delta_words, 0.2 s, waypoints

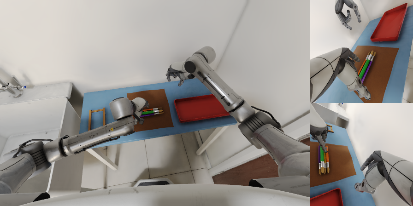R 108 603 546, 0 100 0, -82 0 58, 29, tips 13 19 134, 16 82 135, 7 47 80, -11 43 71. L -67 682 384, 0 100 0, -46 0 -89, 72, tips 9 9 133, 17 -111 135, 7 -47 80, -11 -43 71. Base. Head -3 56. Camera 755, 0 83 56, 100 0 0

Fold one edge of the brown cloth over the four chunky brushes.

R left 3 down 14 near 29 ccw 5 open 1t500500500i500500500m500500500r500500500 L left 8 down 3 near 11 cw 7 close 14t502488501i500509501m500500499r500500500 E501500
